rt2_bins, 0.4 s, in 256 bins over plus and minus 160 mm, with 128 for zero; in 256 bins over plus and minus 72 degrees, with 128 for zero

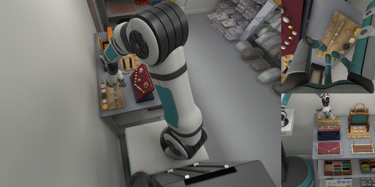R 488 231 129, 0 -1 -100, 46 89 -1, 18, tips 0 -17 133, 113 -36 129, 10 14 133, -10 14 133, -113 -37 129. Base. Head -12 60. Camera 7 175 824, 49 -10 -87, -21 -98 0

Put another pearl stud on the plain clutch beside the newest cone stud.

0 134 148 74 128 128 128 224 128 128 128 128 128 128 128 128 128 128 128 128 128 128 128 128 128 128 128 128
